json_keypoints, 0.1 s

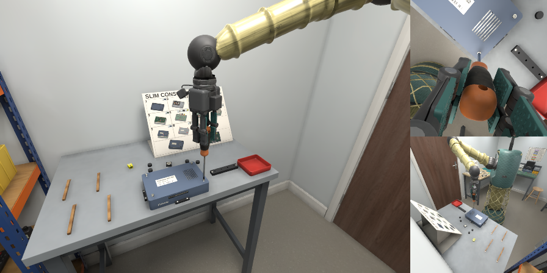R 658 -293 219, -1 0 -100, 3 -100 0, 31. Base. Camera 329 110 472, 57 -70 -44, -77 -63 1
{"arm": {"points": [659.1, -292.1, 338.6, 657.5, -267.2, 218.5, 658.8, -318.0, 218.7]}, "base": [0.0, 0.0, 0.000]}

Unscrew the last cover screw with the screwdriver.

{"arm": {"points": [659.1, -294.5, 335.2, 648.5, -277.0, 215.2, 668.4, -313.6, 215.3]}}
